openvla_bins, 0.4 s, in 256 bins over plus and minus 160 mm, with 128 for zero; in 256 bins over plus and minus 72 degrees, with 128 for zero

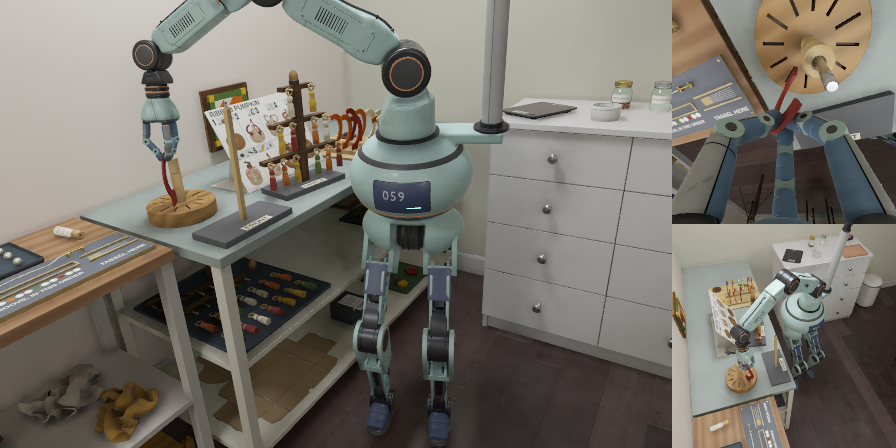R -451 -181 1314, 2 96 29, 100 -4 4, 0, tips 0 -10 147, 5 5 146, -5 5 146. Base. Camera 1283, -7 -91 -40

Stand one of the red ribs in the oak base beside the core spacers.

128 134 131 126 128 128 18 128 128 128 128 128 128 128 128 128 128 128 128
